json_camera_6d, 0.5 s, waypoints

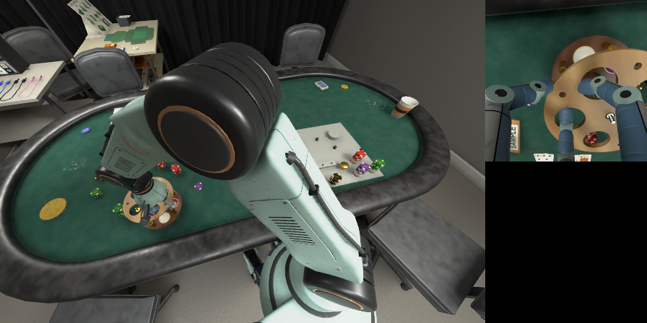R -286 154 589, -1 56 83, -94 -28 17, 31, tips 0 -25 145, 20 12 145, -21 12 145. Base. Camera 1477, 0 -56 -83
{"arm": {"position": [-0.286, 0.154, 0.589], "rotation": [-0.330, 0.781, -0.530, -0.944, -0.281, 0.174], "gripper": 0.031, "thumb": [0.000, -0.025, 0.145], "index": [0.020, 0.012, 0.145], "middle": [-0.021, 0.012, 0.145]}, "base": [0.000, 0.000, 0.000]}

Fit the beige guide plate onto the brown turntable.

{"arm": {"position": [-0.287, 0.167, 0.608], "rotation": [-0.330, 0.781, -0.530, -0.944, -0.282, 0.172], "gripper": 0.017, "thumb": [0.000, 0.005, 0.129], "index": [-0.012, -0.010, 0.121], "middle": [0.013, -0.012, 0.118]}, "base": [0.000, 0.000, 0.000]}
